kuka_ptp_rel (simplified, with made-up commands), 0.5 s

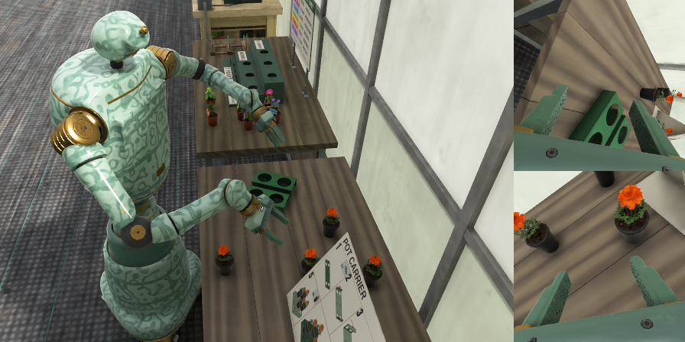R joints 49 24 -56 92 34 -75 -102, 622 -111 912, 74 12 -66, 4 -99 -12, 71. L joints -1 63 -11 113 65 -39 -97, 484 350 910, 71 -32 -63, 40 -56 73, 74. Torso joints 353. Base. Camera 831 -1030 1919, -24 74 -63, 95 31 1

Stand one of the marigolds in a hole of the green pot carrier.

R: PTP_REL {A1 6.56, A2 6.54, A3 -3.07, A4 -8.11, A5 7.25, A6 14.26, A7 -20.11}
R: GRIP(74.2)
L: PTP_REL {A1 -0.07, A2 0.03, A3 0.03, A4 0.00, A5 0.01, A6 0.06, A7 -0.03}
